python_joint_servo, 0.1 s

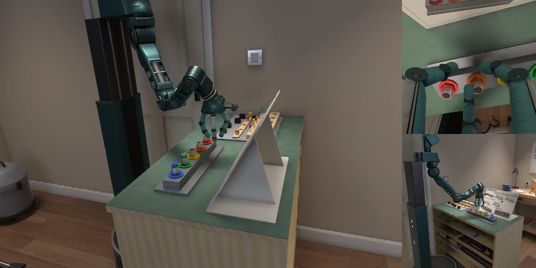R joints 34 34 89 43 -112 116, 506 -201 963, 0 -1 -100, -63 -78 1, 39, tips 0 -28 152, 24 14 152, -24 14 152. Torso joints 706. Base. Camera 905 -1141 1332, -41 85 -33, 91 42 -7
arm.servo_j([0.588, 0.600, 1.558, 0.756, -1.957, 2.033])
arm.gripper.move(0.039)
arm.move_thumb(0.000, -0.028, 0.152)
arm.move_index(0.024, 0.014, 0.152)
arm.move_middle(-0.024, 0.014, 0.152)
torso.move(0.706)
base.move(0.000, 0.000, 0.000)

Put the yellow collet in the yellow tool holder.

arm.servo_j([0.483, 0.544, 1.634, 0.764, -1.957, 2.062])
